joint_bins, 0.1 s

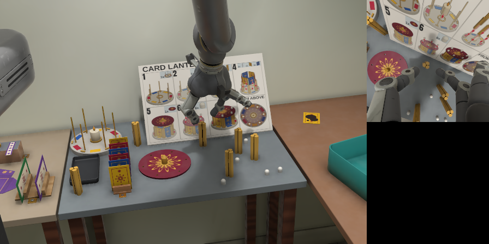R joints 59 79 33 78 -38 25 24, 639 -333 112, 34 13 -93, 55 -83 9, 40, tips 0 -33 176, 30 118 163, 0 30 178, -30 125 157. Torso joints 907. Camera -506 -407 688, 88 11 -46, 9 -99 -6

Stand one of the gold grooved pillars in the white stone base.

127 128 128 127 128 128 128 58 128 131 128 128 129 126 128 125 128 128 128 128 128
